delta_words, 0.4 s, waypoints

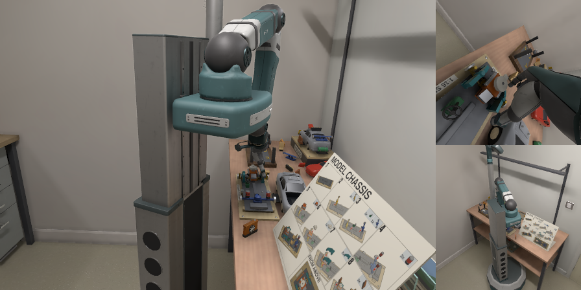R 196 477 1105, 29 95 -11, 4 10 99, 54, tips 15 -1 124, 15 94 125, 6 43 74. Base. Camera 539, 1 32 95, 100 -3 0

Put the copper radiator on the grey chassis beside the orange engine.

R right 90 up 100 near 73 tipnear 4 cw 17 tipleft 2 open 1t500500500i500500500m500500500 B500500500
